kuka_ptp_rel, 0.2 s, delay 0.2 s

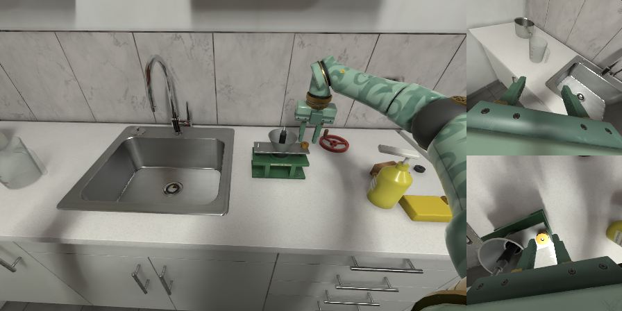R joints 94 61 -86 62 -128 111 5, 529 -523 1025, 1 0 -100, -64 -77 0, 33. L joints 52 46 -25 129 67 -116 -96, 545 287 1170, 86 7 -50, 9 -100 1, 72. Torso joints 351. Base. Head -28 38. Camera 138 -40 1400, 70 -36 -62, -46 -89 0

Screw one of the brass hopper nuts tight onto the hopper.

R: PTP_REL {A1 1.27, A2 -0.34, A3 -2.34, A4 -0.55, A5 1.75, A6 -0.92, A7 -21.64}
